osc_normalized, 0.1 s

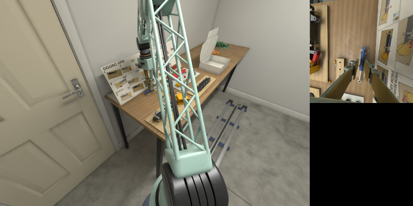R 636 -491 55, -18 2 -98, 98 -10 -19, 24. Base. Head -49 42. Camera 35 147 659, 49 -56 -67, -75 -66 0

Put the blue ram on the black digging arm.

[0.000, 0.000, -0.019, -0.001, -0.008, -0.002, 0.72, 0.000, 0.000, 0.000, 0.000, 0.000]
